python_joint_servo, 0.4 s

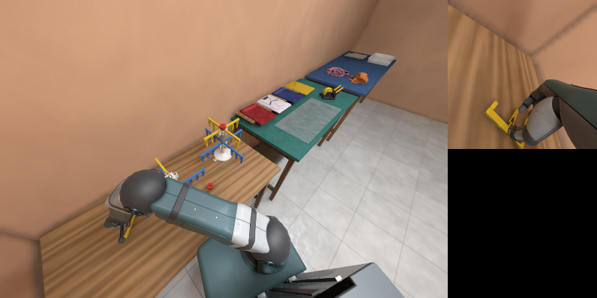R joints -58 57 91 -5 -14, 394 540 77, 13 -7 -99, 36 93 -2, 17, tips 16 24 124, 15 69 125, 6 43 74. Torso joints 650. Base. Head -20 48. Camera 15 146 881, 63 -23 -74, -34 -94 0
arm.servo_j([-1.006, 0.991, 1.594, -0.087, -0.241])
arm.gripper.move(0.017)
arm.move_thumb(0.016, 0.024, 0.124)
arm.move_index(0.015, 0.069, 0.125)
arm.move_middle(0.006, 0.043, 0.074)
torso.move(0.650)
base.move(0.000, 0.000, 0.000)
head.move(-0.351, 0.830)

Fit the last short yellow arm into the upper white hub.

arm.servo_j([-1.006, 1.017, 1.579, -0.119, -0.250])
arm.move_middle(0.006, 0.043, 0.075)
head.move(-0.348, 0.830)
